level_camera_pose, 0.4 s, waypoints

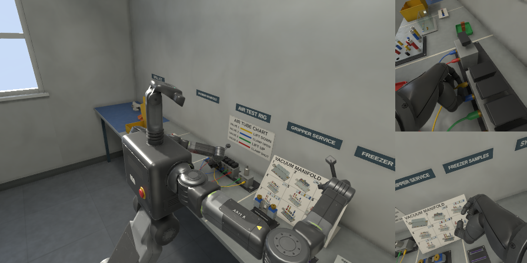R 534 552 719, -9 64 77, 99 -1 12, 8, tips 17 31 106, 18 64 108, 6 43 74, -10 41 66, -21 39 59. L 179 887 1334, 39 91 14, 62 -15 -77, 0, tips 15 -38 106, 18 -57 109, 7 -45 63, -10 -43 56, -22 -42 51. Base. Camera 924, 1 41 91, 100 -3 0
R633638430491564577599499512008t500500500i500500500m500500500r500500500l500500500 L545722584539591514562485423000t500500500i500500500m500500500r500500500l500500500 B500500500

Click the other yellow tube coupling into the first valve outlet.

R634638430491564577599499512008i500501500 L547720585540591514561485423000t507473479i507528477m500499499l501500499
